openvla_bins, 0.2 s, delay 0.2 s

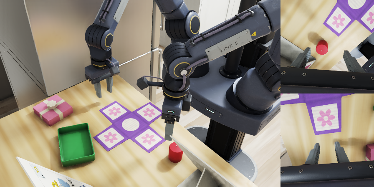R -130 -7 1072, -1 76 65, -77 41 -49, 36. L 89 90 855, -1 76 65, 24 -63 74, 80. Base. Camera 749, 1 -76 -65

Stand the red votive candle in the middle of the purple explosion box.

128 128 128 129 129 128 83 135 144 133 128 148 145 185 128 128 128
